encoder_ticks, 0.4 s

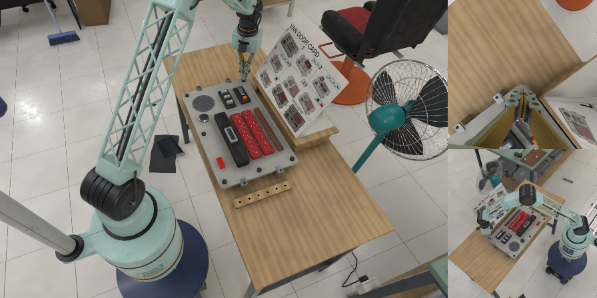R joints 52 42 89 0 48 -7, 553 -673 89, 0 0 -100, -71 -70 0, 0. Torso joints 30. Base. Camera -444 -176 1036, 53 -21 -82, -36 -93 0
2641,2531,3063,2047,2600,1973,0,30,0,0,2048

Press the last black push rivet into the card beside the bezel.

2641,2538,3067,2047,2588,1973,0,30,0,0,2048
